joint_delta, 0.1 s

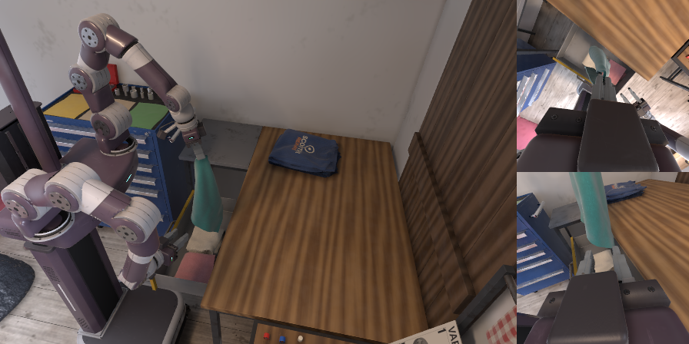R joints 5 66 35 101 -75 -81 -22, 339 2 952, 25 94 -24, 97 -26 -1, 35. L joints -7 -13 31 116 -12 34 41, 374 179 1184, 22 10 -97, 43 -90 1, 3. Torso joints 848. Base. Camera 720 -683 1865, -12 76 -64, 98 19 3

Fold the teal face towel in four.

R500500500500499500500500 L498501500499501502506499 B500500500
